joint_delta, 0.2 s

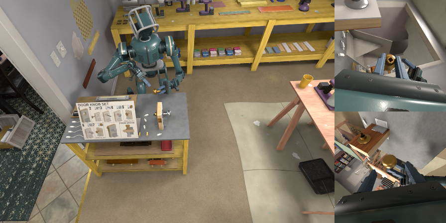R joints 78 37 -59 119 66 -74 -24, 480 -24 229, 53 54 -65, -77 -1 -64, 76. L joints 14 13 -15 112 -94 30 17, 519 51 185, 61 -74 28, -40 1 92, 25. Torso joints 323. Base. Camera 1595 15 1258, -62 5 -78, 15 99 -6

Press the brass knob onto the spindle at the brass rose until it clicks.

R501498499499499500501500 L500499500500501499499476 B500500500
